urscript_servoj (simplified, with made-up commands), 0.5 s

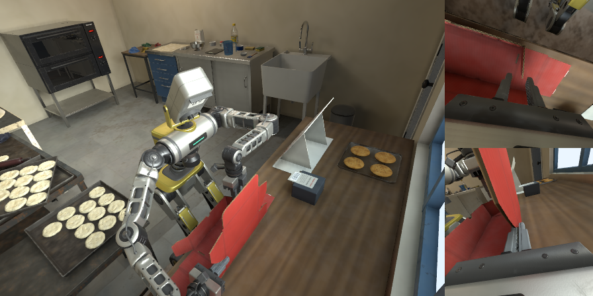R joints 52 56 -57 54 -26 96 -102, 470 -306 70, -2 99 -14, 100 2 0, 3. L joints 97 4 -87 97 -86 93 -82, 359 -64 110, 5 0 -100, -9 100 -1, 30. Torso joints 312. Base. Camera 798 -638 865, -53 62 -57, 79 60 -9
right: servoj([0.9036, 0.9833, -0.9916, 0.9428, -0.4549, 1.6729, -1.7878])
right: rq_move(249)
left: servoj([1.6846, 0.0754, -1.5118, 1.7013, -1.5001, 1.6237, -1.4248])
left: rq_move(185)
set_torso([0.312])
set_base([0.000, 0.000, 0.0000])

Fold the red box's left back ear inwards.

right: servoj([0.9014, 0.9828, -0.9909, 0.9441, -0.4542, 1.6692, -1.7910])
right: rq_move(255)
left: servoj([1.6921, 0.0848, -1.5028, 1.7071, -1.4931, 1.6278, -1.4136])
set_base([0.000, 0.000, 0.0001])
